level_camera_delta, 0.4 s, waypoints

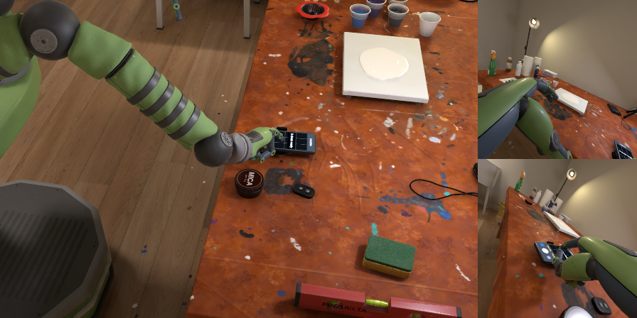R 78 948 979, 23 94 24, 66 -34 67, 0, tips 35 91 109, 29 123 142, 5 30 68. L -90 733 1361, 63 60 -50, -73 24 -64, 118, tips 15 27 141, 23 -110 144, 6 -110 144. Camera 953, 1 69 72, 100 -2 0

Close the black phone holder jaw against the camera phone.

R494518514493500506500t500500500i497461508m500500500 L500500499500500500500
